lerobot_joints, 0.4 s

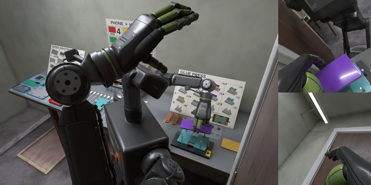R joints 51 139 51 91 -55 73 -140, 57 -200 770, 91 15 -39, 39 4 92, 96, tips 15 -12 123, 21 106 124, 4 106 125, -13 107 122, -28 104 102. L joints 84 36 -79 93 121 -88 -76, 402 95 159, 0 0 -100, 69 72 0, 70, tips 15 -4 125, 24 -89 125, 6 -89 125, -10 -43 56, -22 -42 51. Torso joints 445. Base. Camera -146 -555 920, 27 79 -55, 93 -36 -4
{"right_j1.pos": 51.5, "right_j2.pos": 139.4, "right_j3.pos": 51.3, "right_j4.pos": 91.4, "right_j5.pos": -55.3, "right_j6.pos": 73.5, "right_j7.pos": -139.6, "right_grip.pos": 100, "right_thumb_x.pos": 15.0, "right_thumb_y.pos": -12.0, "right_thumb_z.pos": 123.1, "right_index_x.pos": 21.1, "right_index_y.pos": 105.7, "right_index_z.pos": 124.2, "right_middle_x.pos": 4.0, "right_middle_y.pos": 106.3, "right_middle_z.pos": 125.3, "right_ring_x.pos": -12.5, "right_ring_y.pos": 106.7, "right_ring_z.pos": 121.6, "right_little_x.pos": -28.1, "right_little_y.pos": 104.4, "right_little_z.pos": 102.2, "left_j1.pos": 83.7, "left_j2.pos": 36.4, "left_j3.pos": -79.0, "left_j4.pos": 93.4, "left_j5.pos": 121.2, "left_j6.pos": -88.4, "left_j7.pos": -75.7, "left_grip.pos": 72, "left_thumb_x.pos": 15.4, "left_thumb_y.pos": -4.4, "left_thumb_z.pos": 124.5, "left_index_x.pos": 23.7, "left_index_y.pos": -89.0, "left_index_z.pos": 125.4, "left_middle_x.pos": 6.4, "left_middle_y.pos": -89.0, "left_middle_z.pos": 125.3, "left_ring_x.pos": -9.8, "left_ring_y.pos": -42.6, "left_ring_z.pos": 55.9, "left_little_x.pos": -21.8, "left_little_y.pos": -42.4, "left_little_z.pos": 51.0, "t1.pos": 444.7, "forward.pos": 0.0, "left.pos": 0.0, "turn_left.pos": 0.0}

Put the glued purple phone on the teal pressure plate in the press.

{"right_j1.pos": 51.5, "right_j2.pos": 139.5, "right_j3.pos": 51.4, "right_j4.pos": 91.3, "right_j5.pos": -55.3, "right_j6.pos": 73.5, "right_j7.pos": -139.6, "right_grip.pos": 100, "right_thumb_x.pos": 14.9, "right_thumb_y.pos": -12.0, "right_thumb_z.pos": 123.1, "right_index_x.pos": 21.1, "right_index_y.pos": 105.6, "right_index_z.pos": 124.3, "right_middle_x.pos": 3.9, "right_middle_y.pos": 106.3, "right_middle_z.pos": 125.3, "right_ring_x.pos": -12.6, "right_ring_y.pos": 106.7, "right_ring_z.pos": 121.6, "right_little_x.pos": -28.2, "right_little_y.pos": 104.3, "right_little_z.pos": 102.2, "left_j1.pos": 80.5, "left_j2.pos": 35.4, "left_j3.pos": -80.0, "left_j4.pos": 93.0, "left_j5.pos": 119.1, "left_j6.pos": -89.9, "left_j7.pos": -81.6, "left_grip.pos": 57, "left_thumb_x.pos": 16.7, "left_thumb_y.pos": -28.0, "left_thumb_z.pos": 123.2, "left_index_x.pos": 22.7, "left_index_y.pos": -78.1, "left_index_z.pos": 125.3, "left_middle_x.pos": 5.6, "left_middle_y.pos": -77.1, "left_middle_z.pos": 124.0, "left_ring_x.pos": -9.9, "left_ring_y.pos": -42.1, "left_ring_z.pos": 56.4, "left_little_x.pos": -21.3, "left_little_y.pos": -41.5, "left_little_z.pos": 51.7, "t1.pos": 444.7, "forward.pos": 0.1, "left.pos": -0.1, "turn_left.pos": 0.0}
